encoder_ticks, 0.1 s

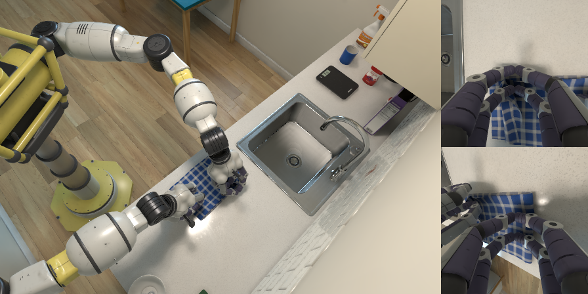R joints 101 32 -106 91 -79 48 -3, 837 -67 939, 27 45 -85, -43 -73 -53, 0, tips 30 -8 234, 29 10 234, -29 9 233, -29 -9 233. L joints 97 9 -99 57 88 -70 109, 987 49 949, 35 -7 -93, -50 -86 -12, 0, tips 30 12 234, 29 -10 235, -29 -10 234, -29 12 234. Torso joints 605. Camera 961 -421 2160, -6 47 -88, 96 28 8
3202,2407,841,3088,1146,2594,2020,0,30,-8,234,29,10,234,-29,9,233,-29,-9,233,3155,2147,917,2701,3044,1249,3287,0,30,12,234,29,-10,235,-29,-10,234,-29,12,234,605

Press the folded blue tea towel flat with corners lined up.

3201,2408,841,3088,1146,2593,2019,0,30,29,212,29,-43,200,-29,-40,201,-29,39,202,3150,2138,921,2675,3041,1252,3272,0,30,7,233,29,-2,232,-29,-4,232,-29,6,232,605
